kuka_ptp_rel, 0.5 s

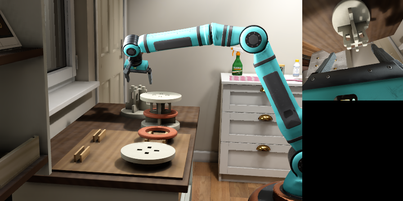R joints -12 21 78 -35 82 99, 877 45 188, 12 -56 -82, 99 16 3, 110. Camera -46 1871 515, 42 -89 -21, -90 -43 1

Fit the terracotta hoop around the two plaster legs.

PTP_REL {A1 -1.05, A2 -11.92, A3 11.96, A4 11.14, A5 -15.52, A6 -5.80}
GRIP(72.4)
